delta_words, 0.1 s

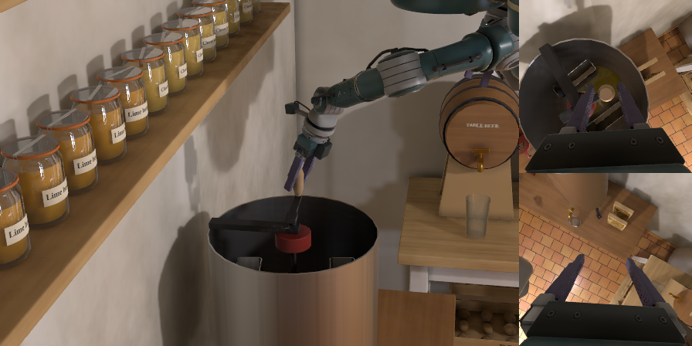R 503 642 2022, -31 95 -9, -18 4 98, 80. L 52 803 1800, -32 92 24, 61 1 79, 43. Camera 2104, -2 40 92, 100 4 0

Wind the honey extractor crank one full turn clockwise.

L right 1 up 5 near 1 tipaway 1 open 37
